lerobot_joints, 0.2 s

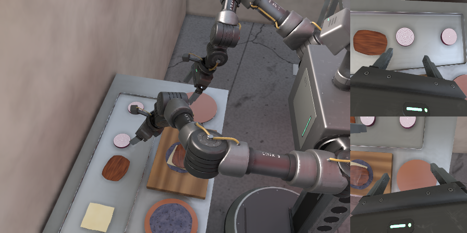R joints 119 29 -113 129 -67 -13 -3, 516 -182 125, 46 8 -89, 18 -98 1, 110. L joints 101 7 -107 80 -56 -13 -39, 680 11 80, 51 -20 -84, -37 -93 0, 80. Torso joints 722. Camera 471 803 1136, 6 -64 -76, -99 -10 0
{"right_j1.pos": 118.8, "right_j2.pos": 29.4, "right_j3.pos": -113.3, "right_j4.pos": 128.8, "right_j5.pos": -66.9, "right_j6.pos": -13.3, "right_j7.pos": -3.3, "right_grip.pos": 100, "left_j1.pos": 101.1, "left_j2.pos": 7.1, "left_j3.pos": -107.1, "left_j4.pos": 80.3, "left_j5.pos": -55.9, "left_j6.pos": -12.8, "left_j7.pos": -38.5, "left_grip.pos": 72, "t1.pos": 722.2}

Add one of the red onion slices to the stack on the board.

{"right_j1.pos": 118.8, "right_j2.pos": 29.5, "right_j3.pos": -113.3, "right_j4.pos": 128.8, "right_j5.pos": -66.9, "right_j6.pos": -13.3, "right_j7.pos": -3.3, "right_grip.pos": 100, "left_j1.pos": 97.7, "left_j2.pos": 3.0, "left_j3.pos": -109.0, "left_j4.pos": 65.9, "left_j5.pos": -50.8, "left_j6.pos": -9.9, "left_j7.pos": -46.5, "left_grip.pos": 72, "t1.pos": 722.2}
